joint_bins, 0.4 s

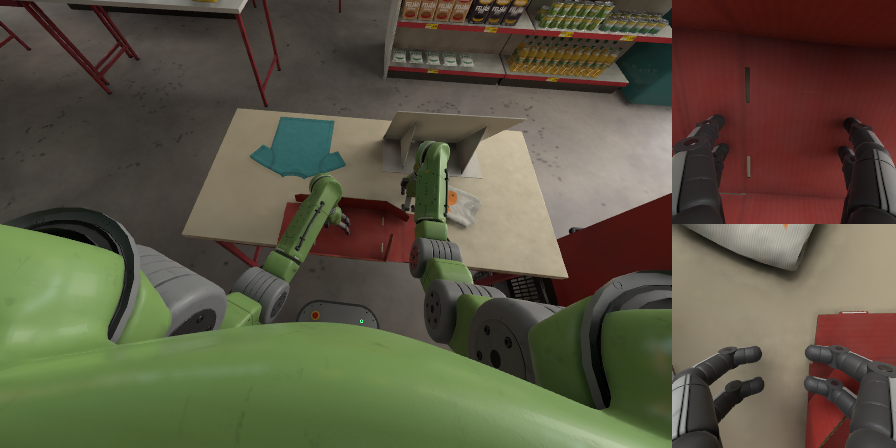R joints 2 20 15 64 138 123 -45, 569 -218 28, 0 0 -100, -100 -1 0, 42, tips 18 -29 131, 18 29 131, -18 29 130, -18 -29 130. L joints -19 -23 60 59 39 -117 152, 430 74 15, 1 0 -100, 7 -100 0, 126, tips 19 74 147, 18 -74 147, -18 -74 146, -18 74 146. Torso joints 757. Base. Camera 90 6 781, 42 5 -91, 11 -99 0

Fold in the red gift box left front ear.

121 107 138 148 120 141 127 85 128 128 128 128 128 128 128 128 129 128 128 128 128 128 128 128 128 128 128 236 128 128 128 128 128 128 128 128 128 128 128 128 128 128 128 128
